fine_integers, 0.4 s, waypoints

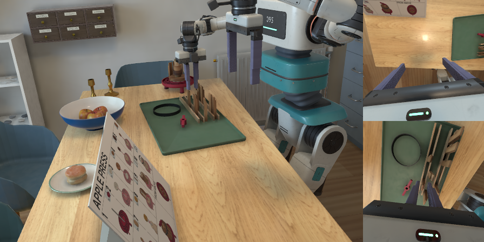R 386 -253 147, 0 0 -100, -100 -6 0, 26. L 420 320 356, 0 0 -100, 0 -100 0, 128. Base. Camera 863 1198 640, -25 -88 -40, -95 30 -6
38563,-25333,14722,22834,-21557,64,2593,41983,31979,35604,31413,32,8,12800,0,0,0

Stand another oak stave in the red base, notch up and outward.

38165,-23044,13610,21852,-22711,-1,2593,41966,31953,35574,31407,31,9,12800,-11,-3,-1
